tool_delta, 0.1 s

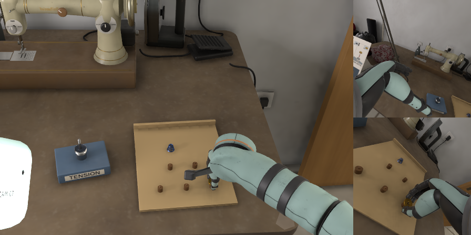R 114 720 623, 0 100 0, 1 0 100, 17, tips 13 23 104, 20 52 105, 5 54 105. L -334 422 474, 59 57 57, 74 -10 -66, 81, tips 13 10 103, 18 -89 104, 3 -89 105. Base. Camera 1511, 3 65 76, 100 -4 0

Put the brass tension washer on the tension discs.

R505501481498500499485t500505499i499497499m500498499 L500500500 B500500500
